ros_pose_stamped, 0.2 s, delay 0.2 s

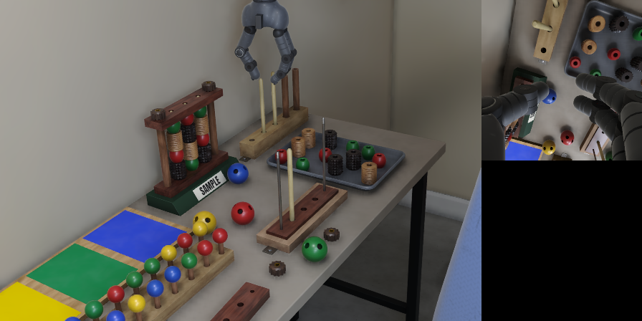R 843 -241 239, 2 3 -100, -92 -39 -3, 32, tips 0 -28 177, 15 26 178, -15 27 178. Base. Camera -247 945 840, 63 -62 -46, -73 -68 -7
pose: {position: {x: 0.8435, y: -0.2408, z: 0.2388}, orientation: {x: -0.834, y: 0.551, z: -0.003, w: 0.017}}
gripper: {position: 0.0315}
thumb: {thumb_x: 0.0000, thumb_y: -0.0276, thumb_z: 0.1765}
index: {index_x: 0.0152, index_y: 0.0264, index_z: 0.1780}
middle: {middle_x: -0.0152, middle_y: 0.0265, middle_z: 0.1780}
base: {forward: 0.0000, left: 0.0000, turn_left: 0.000}

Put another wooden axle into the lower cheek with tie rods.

pose: {position: {x: 0.9015, y: -0.2892, z: 0.2374}, orientation: {x: -0.829, y: 0.559, z: -0.009, w: 0.017}}
gripper: {position: 0.0318}
thumb: {thumb_x: 0.0000, thumb_y: -0.0279, thumb_z: 0.1766}
index: {index_x: 0.0152, index_y: 0.0269, index_z: 0.1781}
middle: {middle_x: -0.0152, middle_y: 0.0264, middle_z: 0.1780}
